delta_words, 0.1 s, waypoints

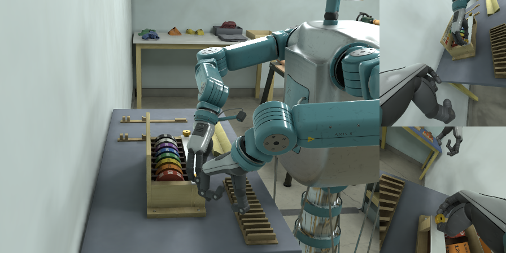R 39 495 1011, 0 100 -1, -45 -1 -90, 16, tips 6 32 123, 24 61 124, 7 65 125. L 72 427 730, 0 100 0, 78 0 -62, 30, tips 16 -15 107, 16 -78 108, 6 -44 74. Base. Camera 601, 1 34 94, 100 -3 0

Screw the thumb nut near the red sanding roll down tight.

R left 4 away 2 cw 1 open 3t499498500i500502500m501502500 L right 0 close 1t500500500i500500500m500500500 B500499500
